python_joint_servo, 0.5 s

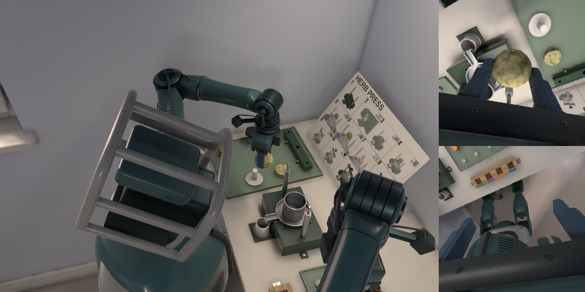R joints 157 31 -112 94 -34 104 -122, 327 -132 512, 0 0 -100, 0 -100 0, 110. L joints 95 98 -85 129 -85 97 5, 293 397 215, 1 0 -100, 45 89 0, 51. Torso joints 407. Base. Camera 121 -436 1151, 3 69 -73, 100 -6 -1
right.servo_j([2.736, 0.534, -1.957, 1.633, -0.592, 1.808, -2.124])
right.gripper.move(0.110)
left.servo_j([1.650, 1.703, -1.489, 2.258, -1.480, 1.693, 0.092])
left.gripper.move(0.051)
torso.move(0.407)
base.move(0.000, 0.000, 0.000)

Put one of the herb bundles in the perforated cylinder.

right.servo_j([2.736, 0.535, -1.957, 1.634, -0.592, 1.807, -2.123])
left.servo_j([1.712, 1.355, -1.492, 2.156, -1.427, 1.727, 0.316])
left.gripper.move(0.044)
